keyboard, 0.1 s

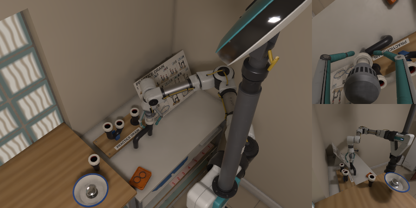R -35 1400 1022, 0 100 0, -97 0 24, 70, tips 0 -41 199, 36 20 200, -35 21 199. Base. Camera 1522, 0 77 64, 100 0 0

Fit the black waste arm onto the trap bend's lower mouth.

> x2 thumb 0 2 1 index -3 -1 0 middle 2 -1 0
